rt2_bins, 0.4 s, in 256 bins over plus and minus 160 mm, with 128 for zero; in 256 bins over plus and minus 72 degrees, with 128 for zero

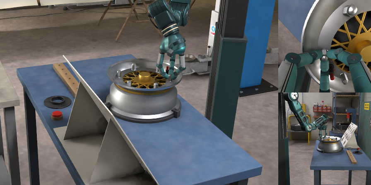R 163 438 132, 0 0 -100, 79 -61 0, 11, tips 0 -14 152, 12 7 152, -12 7 151. Base. Camera 264 2001 813, 1 -90 -44, -100 -3 4

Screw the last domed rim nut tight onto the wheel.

0 128 128 128 128 128 51 255 128 131 127 124 126 126 131 126 126 128 128 128
